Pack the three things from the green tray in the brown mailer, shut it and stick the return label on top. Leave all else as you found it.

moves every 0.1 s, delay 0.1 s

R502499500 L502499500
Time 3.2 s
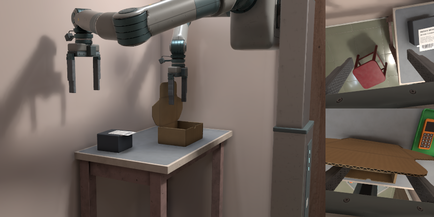C508 R518554697500600500548500588128e538433761 L426531599500600500548500588128e477476532

B496502500
B487508500
R502499500 B474517500
B462525500
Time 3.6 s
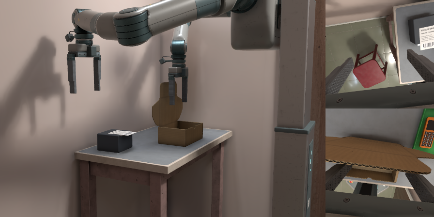C508 R519554695501600500548500588128e539433759 L427531597501600500548500588128e478476530

L504497494 B453530500
B448533500
B449532500
B454529500
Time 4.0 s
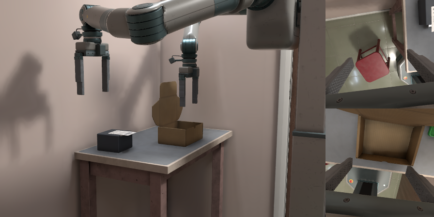C508 R532553673500600500548500588128e549433740 L439531575500600500548500588128e488476511

B463523500
B474517500
B488508500
hold
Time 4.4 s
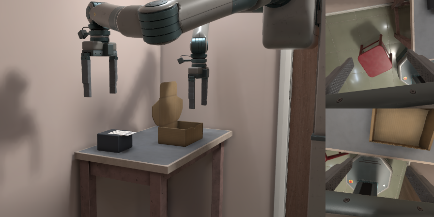C508 R539554659500600500548500588128e559433724 L447531561500600500548500588128e497477496

hold
hold
hold
hold
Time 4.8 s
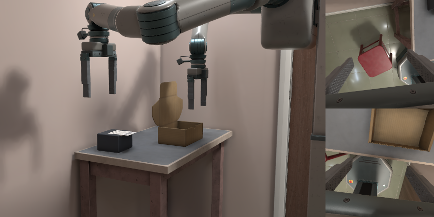C508 R539554661501600500548500588128e559433723 L446531563501600500548500588128e497477495

hold
hold
hold
hold
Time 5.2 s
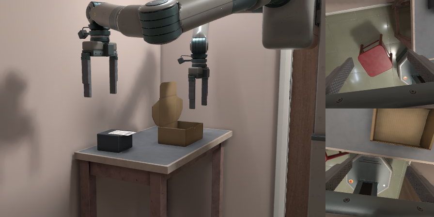C508 R539554659500600500548500588128e558433723 L447531561500600500548500588128e498476494

hold
hold
hold
hold
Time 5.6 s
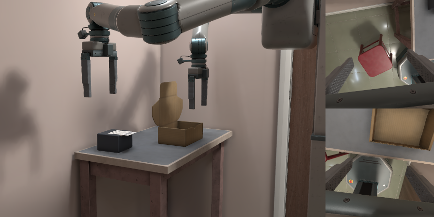C508 R539554660500600500548500588128e559433723 L447531562500600500548500588128e498476494

hold
R500499501
R497498500500500501500e501505501
R491495499501499502500e501506502
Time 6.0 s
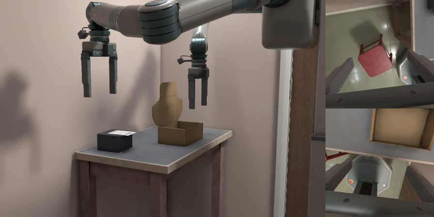C508 R539554660500600500548500588128e559433723 L447531561500600500548500588128e498476494

R484491498502498502500e502514503
R477486498503497503500e504518506
R472482500503497503500e506522508
R468477503504498503500e507526508
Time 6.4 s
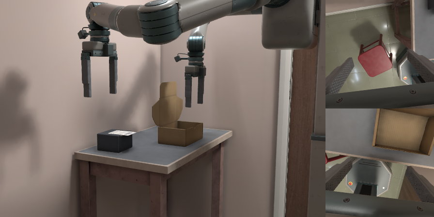C508 R534551659498600502546499589128e559436724 L447531561500600500548500588128e498476494

R466473507504498503500e508528508
R466469513505499502500e510532509
R469466519505500501500e512533510
R474465525505501499500e513532510
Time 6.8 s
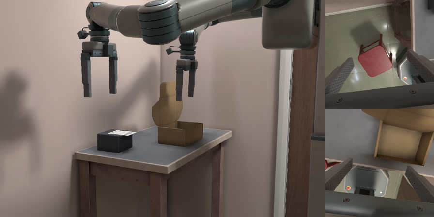C508 R523543661496600507544496590128e562444727 L447531561500600500548500588128e498477494

R480465531504502497500e515531511
R486466535503502496500e515529510
R492468537503502495500e515528509
R497471536502502494500e513524507
